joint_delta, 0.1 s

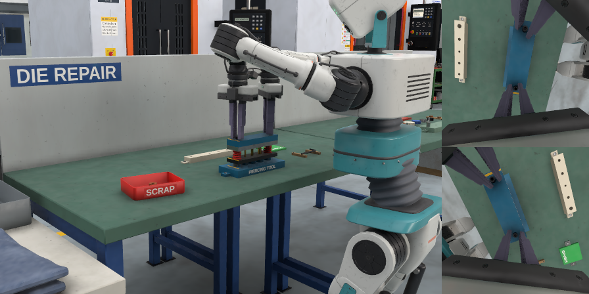R joints 95 12 -84 87 -85 98 -158, 449 -5 133, 0 0 -100, 80 -60 0, 22. L joints 117 31 -114 97 112 -80 158, 468 143 133, 0 0 -100, -99 -17 0, 16. Torso joints 375. Base. Camera -593 1431 448, 65 -73 -21, -75 -66 1

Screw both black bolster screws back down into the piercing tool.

R499500501499499501457489 L501499497500501502541491 B500500500
